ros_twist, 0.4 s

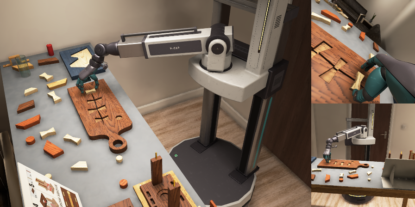R 524 -472 57, -1 3 -100, 95 -30 -1, 63, tips 15 9 122, 24 87 123, 7 87 123, -9 31 78, -18 33 69. Base. Camera 1115 834 1018, -50 -61 -61, -77 64 -2

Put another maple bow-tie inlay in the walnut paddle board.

twist: {linear: {x: 0.100, y: -0.077, z: 0.029}, angular: {x: -0.02, y: 0.02, z: -0.85}}
gripper: {position: 0.093}
thumb: {thumb_x: 0.001, thumb_y: -0.035, thumb_z: 0.000}
index: {index_x: 0.000, index_y: 0.033, index_z: -0.010}
middle: {middle_x: 0.000, middle_y: 0.036, middle_z: 0.000}
ring: {ring_x: 0.000, ring_y: 0.000, ring_z: 0.000}
little: {little_x: 0.000, little_y: 0.000, little_z: 0.000}
cmd_vel: {linear: {x: 0.000, y: 0.000}, angular: {z: 0.000}}
